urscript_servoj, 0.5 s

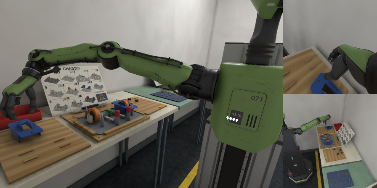R joints -46 114 36 68 102, 462 -647 143, 3 6 -100, 95 30 5, 50, tips 15 15 124, 24 79 125, 6 80 125, -10 40 66. Torso joints 597. Base. Camera 628 6 383, -78 -57 -26, -60 80 6
servoj([-0.8025, 1.9893, 0.6317, 1.1942, 1.7872])
rq_move(122)
set_thumb([0.015, 0.015, 0.124])
set_index([0.024, 0.079, 0.125])
set_middle([0.006, 0.080, 0.125])
set_ring([-0.010, 0.040, 0.066])
set_torso([0.597])
set_base([0.000, 0.000, 0.0000])

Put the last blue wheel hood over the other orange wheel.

servoj([-0.9397, 1.9468, 0.5151, 0.9849, 1.8369])
rq_move(121)
set_thumb([0.015, 0.014, 0.124])
set_index([0.024, 0.080, 0.125])
set_middle([0.006, 0.079, 0.125])
set_torso([0.603])
set_base([0.000, 0.000, 0.0005])
